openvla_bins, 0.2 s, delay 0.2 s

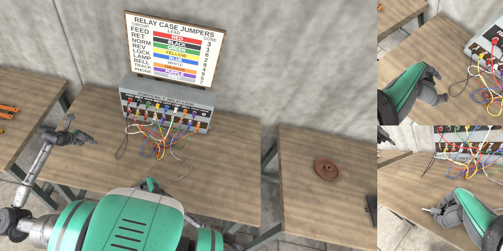R -249 316 1218, -72 38 58, 5 -80 59, 5, tips 15 32 124, 16 60 126, 7 44 74, -10 40 66, -22 39 60. L -467 72 1171, 66 36 66, 58 31 -75, 27, tips 15 -18 124, 15 -76 125, 6 -43 74, -10 -40 66, -22 -39 59. Base. Camera 2055, 11 -59 -80

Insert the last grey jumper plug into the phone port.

128 128 128 128 128 128 0 129 135 125 129 122 125 128 128 127 128 128 127 128 128 127 128 128 128 128 128 128 71 128 128 128 128 128 128 128 128 128 128 128 128 128 128 128 128 128 128
